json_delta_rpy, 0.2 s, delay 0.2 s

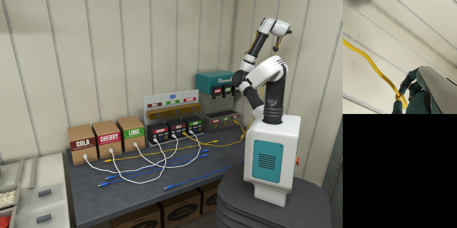R 78 -699 758, -53 -85 -3, 85 -53 9, 4, tips 19 33 107, 19 59 108, 6 45 63, -10 43 56, -22 42 51. Base. Camera -53 824 753, 49 -80 -35, -86 -52 0

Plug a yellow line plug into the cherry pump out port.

{"arm": {"position": {"x": -2.9, "y": 1.7, "z": -1.1}, "rotation": {"roll": 0.1, "pitch": -0.4, "yaw": 0.2}, "grip": 0.00}}
